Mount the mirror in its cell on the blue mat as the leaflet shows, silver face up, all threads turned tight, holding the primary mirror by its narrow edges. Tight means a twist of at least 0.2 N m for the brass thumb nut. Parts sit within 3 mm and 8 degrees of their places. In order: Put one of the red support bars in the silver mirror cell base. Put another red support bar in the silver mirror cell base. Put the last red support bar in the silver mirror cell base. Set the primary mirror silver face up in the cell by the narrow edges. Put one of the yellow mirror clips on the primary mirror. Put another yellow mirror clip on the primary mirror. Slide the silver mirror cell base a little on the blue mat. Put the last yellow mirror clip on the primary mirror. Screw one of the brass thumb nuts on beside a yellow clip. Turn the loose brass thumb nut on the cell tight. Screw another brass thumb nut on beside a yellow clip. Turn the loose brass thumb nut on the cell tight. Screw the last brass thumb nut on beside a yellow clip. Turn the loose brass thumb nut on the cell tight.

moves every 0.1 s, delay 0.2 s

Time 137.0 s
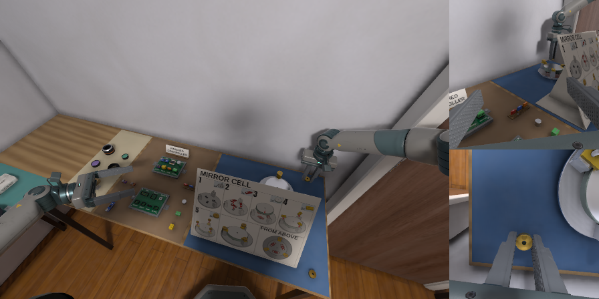C548 R596688373501600501408500539024e629569313 L415649346591516539542478412128e355614238

R462490489500525501500
R464492488500525501500
R465493489500525501500
R464493489500525501500
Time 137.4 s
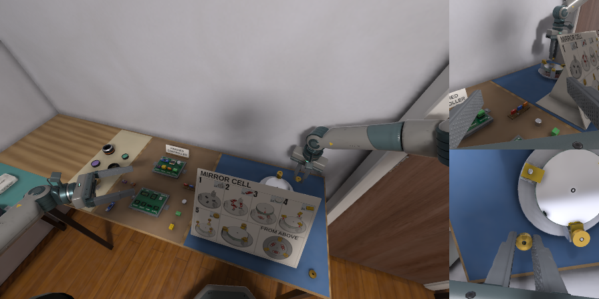C548 R583684369501600500422500563024e626566315 L415649346591516539542478412128e355614237

R464493490500524500500
R464492490500524500500
R463492489500524500500
R462492488500525501500
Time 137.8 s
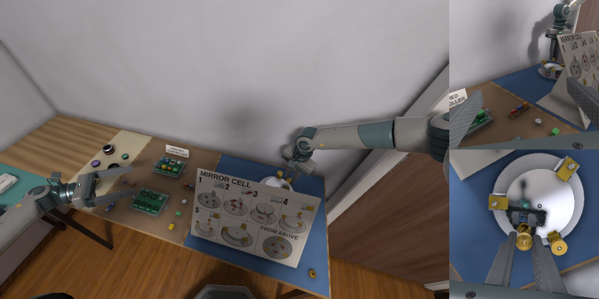C548 R571682366500600500443500582024e622565319 L415649346591516539542478412128e355614238

R460493487500525501500e480498513
R458493486500524501500e477500514
R456494487500522500500
R460498487500518500500
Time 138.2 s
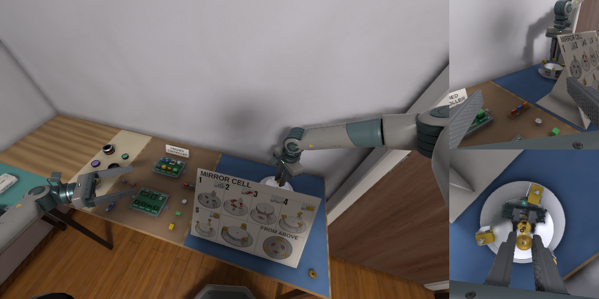C548 R559680362500600500468500595024e616565322 L415649346591516539542478412128e355614238

R468504490500513500500
R480507493500508501500
hold
hold
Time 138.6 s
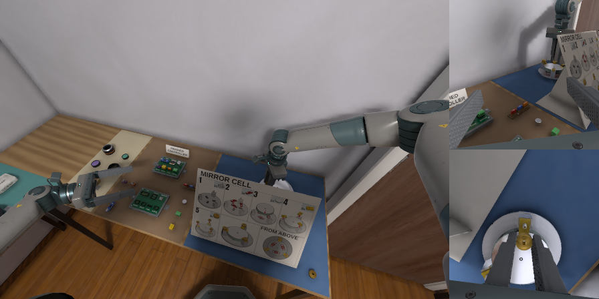C548 R546680358501600500487500599024e610567326 L415650346591516539542478412128e355614238

hold
hold
hold
R500501499500500499500
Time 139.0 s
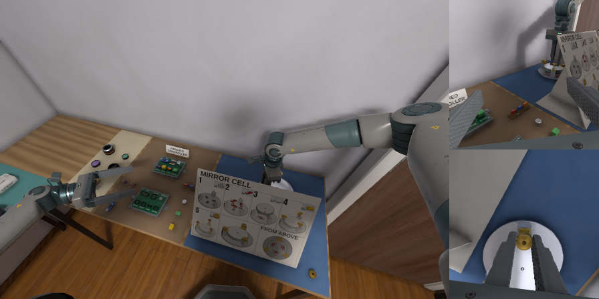C548 R544681358500600500489500599024e609568326 L415650346591516539542478412128e355614238

R500502500
R500504500
R501505500
R501507499
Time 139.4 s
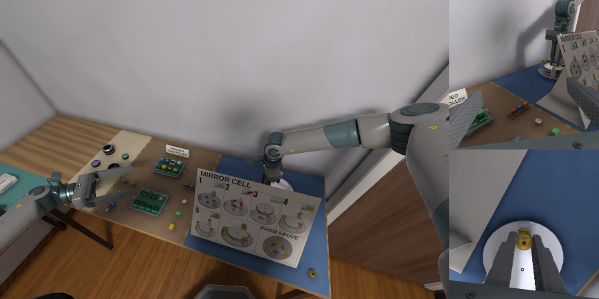C548 R544682358501600500489500599024e608568326 L415650346591516539542478412128e355614238

R501507499
R501506499
R501505499501503500500
R501503499501521500500
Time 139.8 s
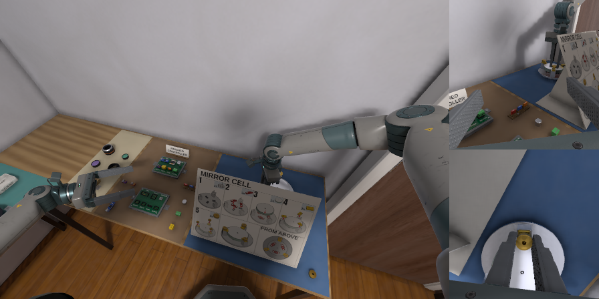C548 R544684358501600500489500599024e608570326 L415650346591516539542478412128e355614238

R501501499501541500500
R501501499501557500500e502509497
R501501499501563500500
R501501499501565500500
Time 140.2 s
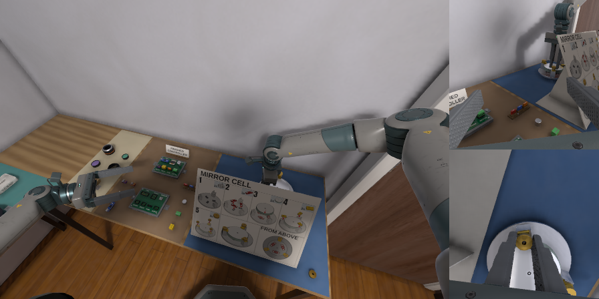C548 R544685358501600500524500597024e608572325 L415650346591516539542478412128e355614238

R500501499501566500500e503511496
R500501499501567500500
R500501499501567501500
R500501499501566501500e504511495
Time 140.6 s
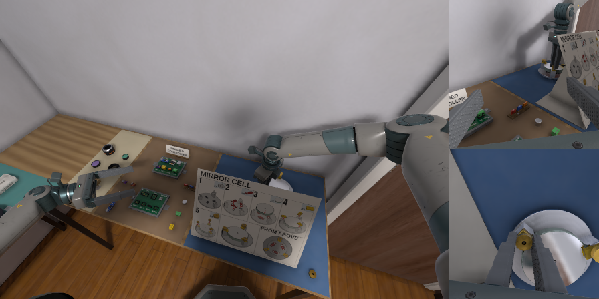C548 R544685358501600500583499556024e609575324 L415650346591516539542478412128e355614238

R500501498501566500500
R500501498501566500500
R500501498501566500500
R500501498501566500500e502513495
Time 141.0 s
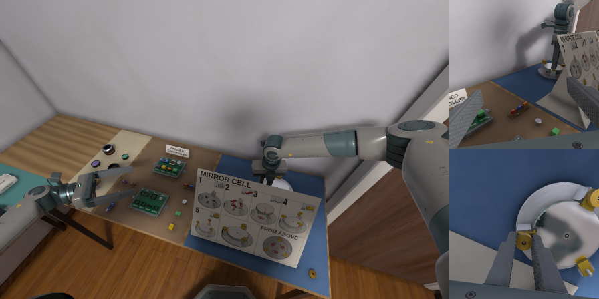C548 R544685358501600500599499485024e611578322 L415649346591516539542478412128e355614238

R500501499501566501500
R500501499501567501500
R500501499501567501500
R500501499501567501500e501514494
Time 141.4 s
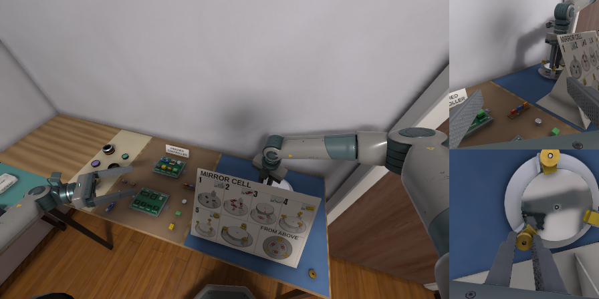C548 R544685358501600500563500422024e612582321 L415649346591516539542478412128e355614238

R500501499500563501500
R500501499500546501500
hold
hold
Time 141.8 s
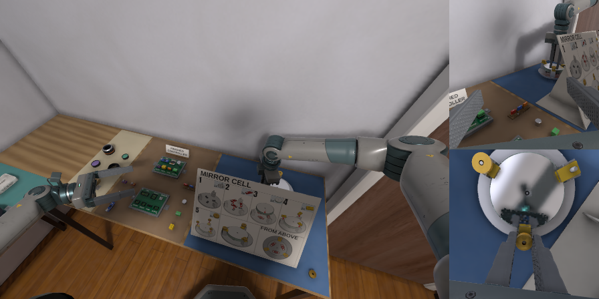C548 R544685358501600500498500400024e613587319 L415650346591516539542478412128e355614238

hold
hold
hold
R500501499500479500510
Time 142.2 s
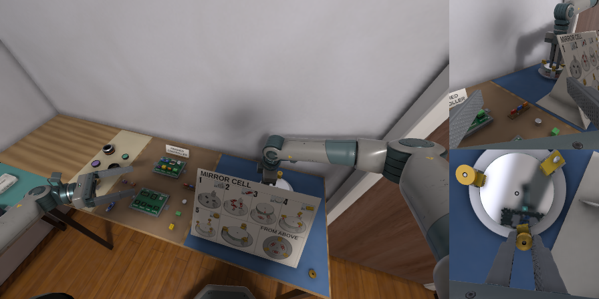C548 R544685358501600500490500400024e613587318 L415650346591516539542478412128e355614238

R500501499500459500509
R500501499500441500500e496488507
R501499499500436500500
R501498499500434500500
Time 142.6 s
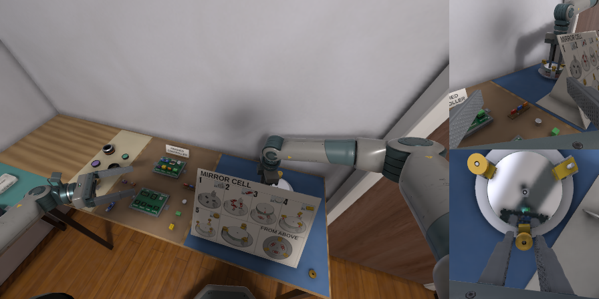C548 R544686358501600500525500403033e612586319 L415650346591516539542478412128e355614238

R501498499499434500500
R501499499499434500500e495487507
R501499499499434500500
R500499499500434500500
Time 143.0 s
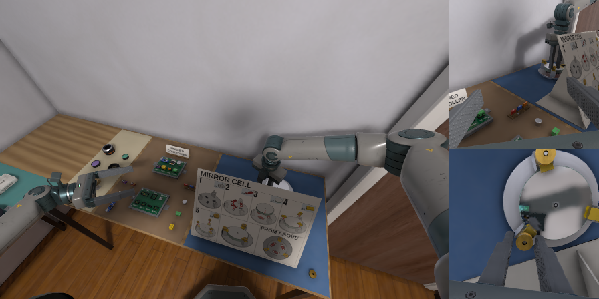C548 R544686358501600500584499446033e611581321 L415649346591516539542478412128e355614238

R500499499500434500500
R501499499500434500500e495489506
R501499499499434500500
R501499499499433500500
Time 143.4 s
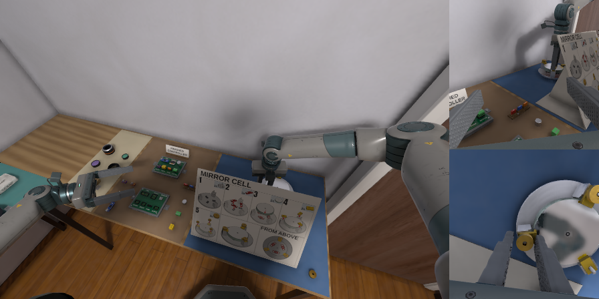C548 R544685358501600501599499517033e610577323 L415649346591516539542478412128e355614238

R501499499499433500500
R501500499499434500500e494490505
R501499499499434500500
R501499499500434500500
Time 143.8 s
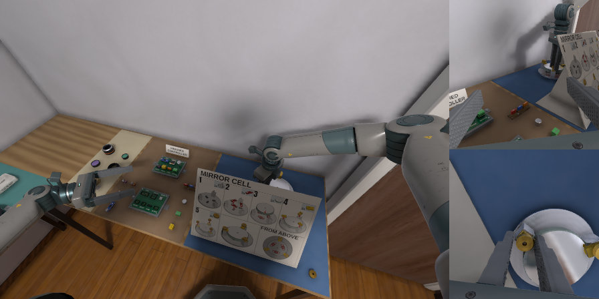C548 R544685358501600500560499580033e609574325 L415649346591516539542478412128e355614237

R500499499500440500468
R501499499500475500500e496496503
R500499499500516500500
R501500499500548501500
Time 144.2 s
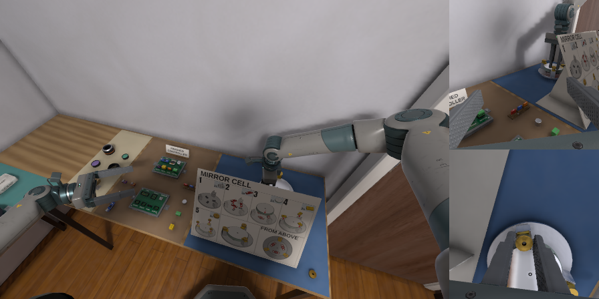C548 R544686358501600501500499600024e608571326 L415650346591516539542478412128e355614238

R501500499500562501500
R501500499500565501500e503511496
R501500499501566500500
R500500499501566500500
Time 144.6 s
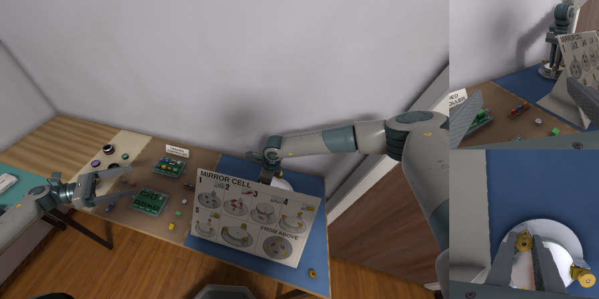C548 R544685358501600500556500583024e609574325 L415649346591516539542478412128e355614237

R500500498501566500500
R500500498501566500500e502511496
R500500498501566500500
R500500498501567500500
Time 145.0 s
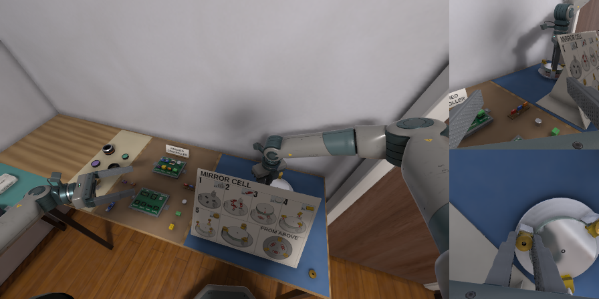C548 R544686358501600500597499523024e610577323 L415650346591516539542478412128e355614237

R500500498500567501500
R500500498500566501500e502512495
R500500498501566501500
R500500498501566500500
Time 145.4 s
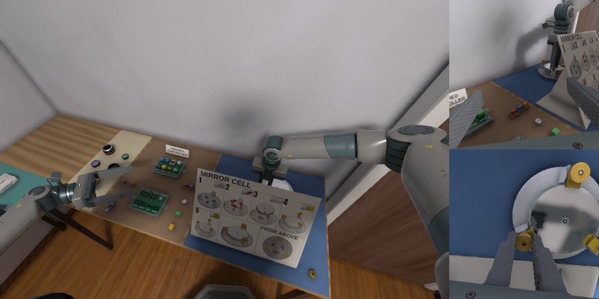C548 R544686358501600500587499450024e611581321 L415650346591516539542478412128e355614237

R500500498501566500500
R499500499500566501500e501514495
R499500499500560501510
R499500499500525501509
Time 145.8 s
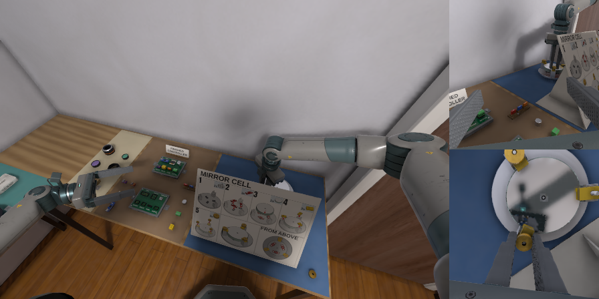C548 R545686358501600500530500405024e612585319 L415650346591516539542478412128e355614237

R501500499500485500500
R501499499500453500500e497490505
R501499499500439500500
R501499499500434500500
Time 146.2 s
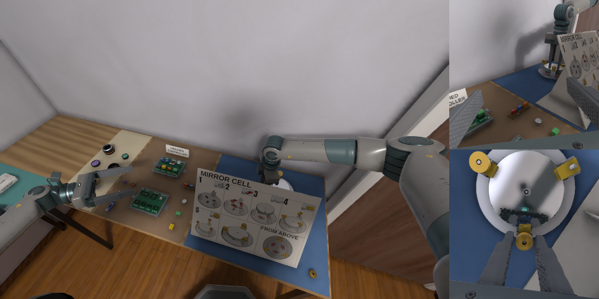C548 R544686358501600500533500406033e612585319 L415649346591516539542478412128e355614238

R501499499500434500500e496487507
R501499499500434500500
R501499499500434500500
R501499499499433500500
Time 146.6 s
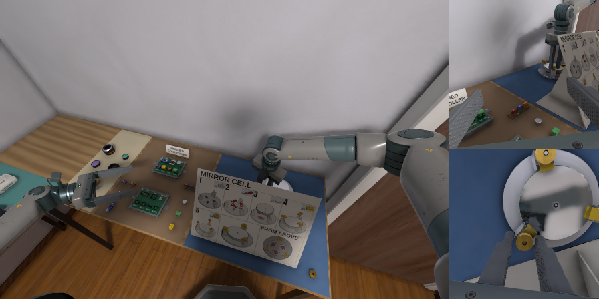C548 R544686358501600500584499445033e611581321 L415649346591516539542478412128e355614238

R500499499499433500500e494489506
R501499499499434500500
R500499499500434500500
R501499499500434500500e494488506
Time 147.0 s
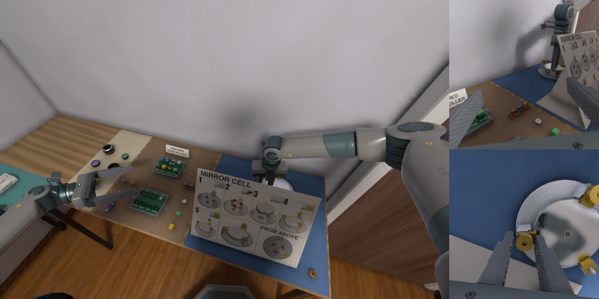C548 R544686358501600500598499517033e610577323 L415649346591516539542478412128e355614238

R501499499500434500500
R501499499499434500500
R501499499499434500500
R500499499499434500500e494490505
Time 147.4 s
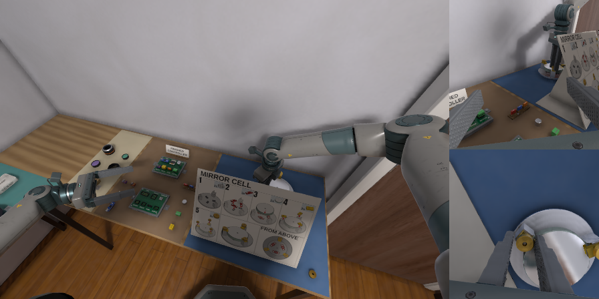C548 R544686358501600500560499580033e609574325 L415650346591516539542478412128e355614238

R501499499500440500468
R501499499500475500500
R501499499500515500500
R501499499500548500500e503507497
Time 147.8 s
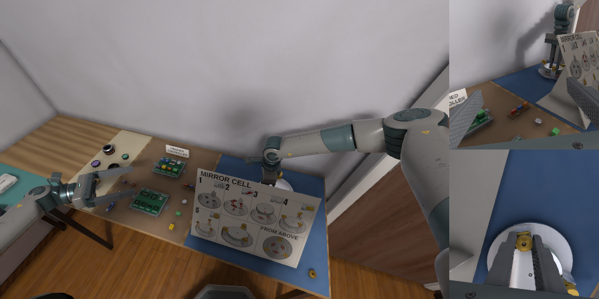C548 R544686358501600500500500600024e607571326 L415650346591516539542478412128e355614238

R501499499501562500500
R501499499501566500500
R501499499501566500500e503510496
R501499499501566501500
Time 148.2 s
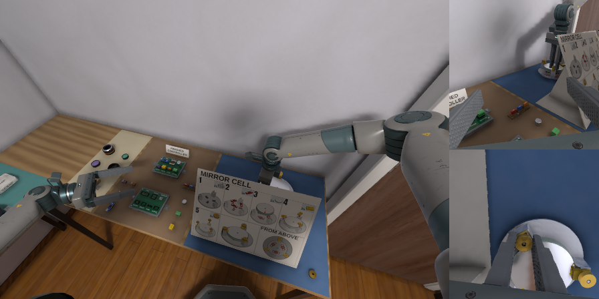C548 R544686358501600500556499583024e608574325 L415650346591516539542478412128e355614237

R501499499501566500500
R500499499501566500500e502512496
R500499498501566500500
R500499498501566500500e502510496
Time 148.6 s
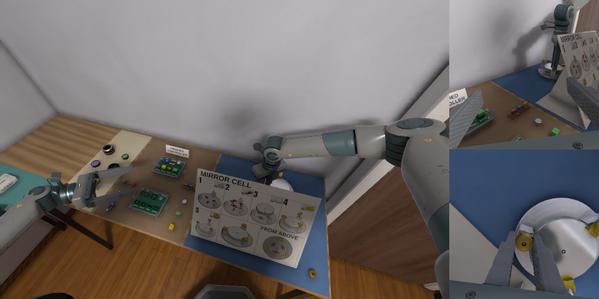C548 R544686358501600500597499523024e610577323 L415650346591516539542478412128e355614237

R500499498501566500500
R500499498500566500500
R500499498500566501500
R500499498500567501500e502512495
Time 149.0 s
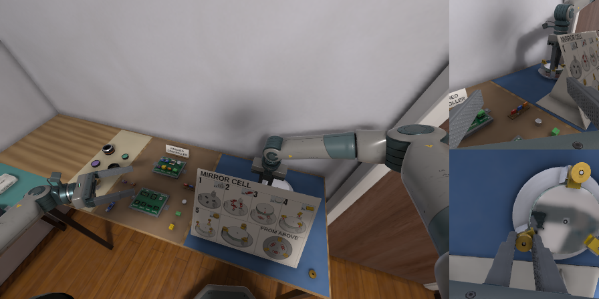C548 R544686358501600500587499451024e611581321 L415650346591516539542478412128e355614237

R500499499501567501500
R499499499501566500500
R499499499501563500500
R499499499500545501500
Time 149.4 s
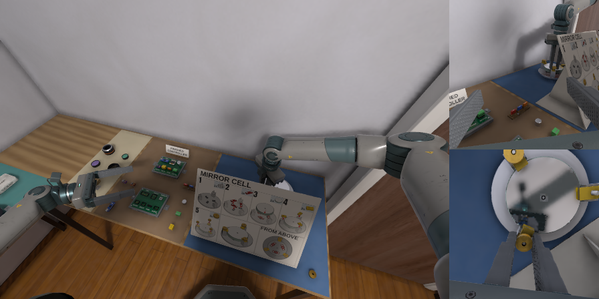C548 R545686358501600500530500405024e612585319 L415650346591516539542478412128e355614237

R499499499500525501500
hold
hold
hold
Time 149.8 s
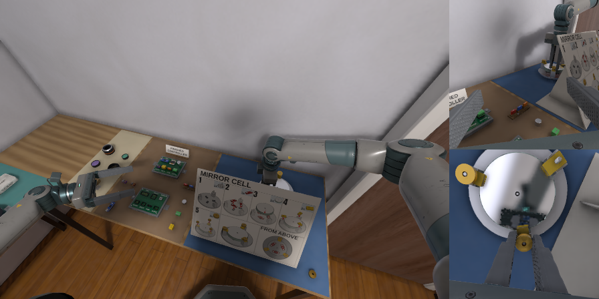C548 R544686358501600500490500400024e613588318 L415649346591516539542478412128e355614238

hold
R499499499500479500510e498493504
R499499499500458500508
R500499499500441500500
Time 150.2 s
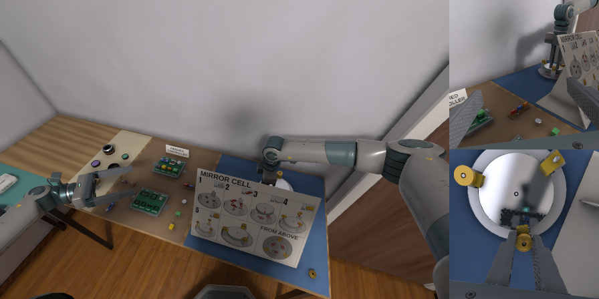C548 R544686358501600500493500400033e612587318 L415650346591516539542478412128e355614238

R501499499500436500500
R502499499499434500500e496486507
R501498500499434500500
R501499499499434500500
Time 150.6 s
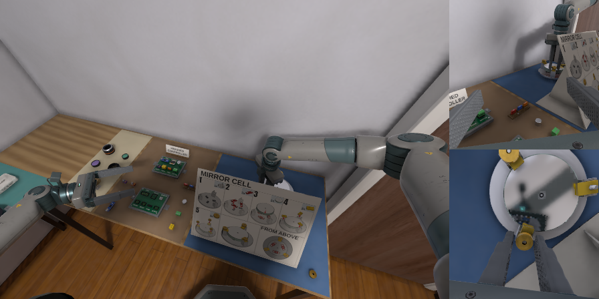C548 R544686358501600500558500419032e612583320 L415649346591516539542478412128e355614238

R500499499500434501500
R501499499500434500500e496487506
R501499499500433500500
R501498499500433500500
